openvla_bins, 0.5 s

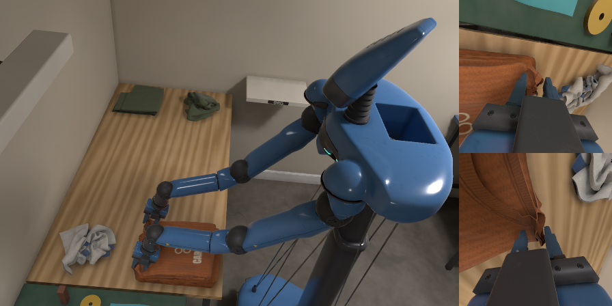R -353 303 1730, -41 67 61, -91 -33 -25, 36. L -360 448 1563, -41 68 62, -91 -32 -25, 36. Base. Camera 1479, 10 -74 -66

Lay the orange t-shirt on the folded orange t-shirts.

107 126 127 129 115 143 72 106 127 128 128 113 144 98 128 128 128
